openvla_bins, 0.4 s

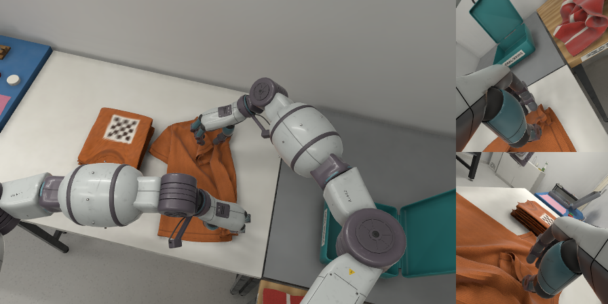R -58 -39 1070, -26 47 85, -96 -9 -25, 24, tips 22 36 153, 30 80 155, 6 80 154. L -9 204 949, -6 37 93, -100 -6 -4, 27, tips 21 -34 153, 30 -81 154, 6 -82 154. Base. Camera 986, 7 -47 -88

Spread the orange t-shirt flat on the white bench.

129 124 133 131 106 88 48 128 129 128 128 127 128 128 128 128 128 128 129 123 127 128 58 128 128 128 128 128 128 128 128 128 128 128 128
